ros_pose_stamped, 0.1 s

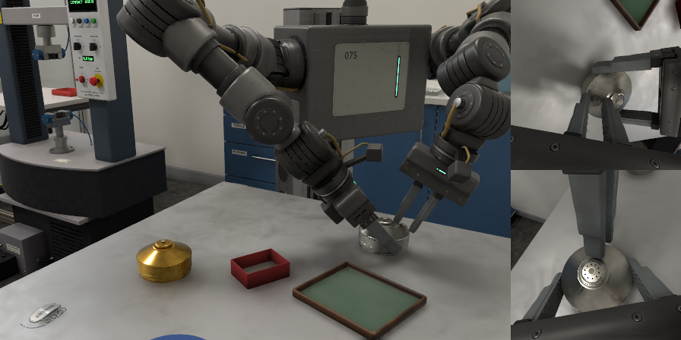R 478 -218 21, 24 64 -73, 93 -36 0, 84. L 504 -192 52, -29 -31 -91, -71 -57 42, 18. Base. Camera 1075 -723 374, -87 39 -30, 41 91 -1
right_pose: {position: {x: 0.4780, y: -0.2181, z: 0.0213}, orientation: {x: -0.765, y: -0.527, z: -0.304, w: 0.210}}
right_gripper: {position: 0.0836}
left_pose: {position: {x: 0.5041, y: -0.1921, z: 0.0521}, orientation: {x: 0.883, y: -0.415, z: -0.068, w: 0.206}}
left_gripper: {position: 0.0178}
base: {forward: 0.0000, left: 0.0000, turn_left: 0.000}

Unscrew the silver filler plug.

right_pose: {position: {x: 0.4782, y: -0.2181, z: 0.0211}, orientation: {x: -0.765, y: -0.527, z: -0.304, w: 0.210}}
right_gripper: {position: 0.0737}
left_pose: {position: {x: 0.5047, y: -0.1913, z: 0.0529}, orientation: {x: 0.740, y: -0.636, z: -0.010, w: 0.217}}
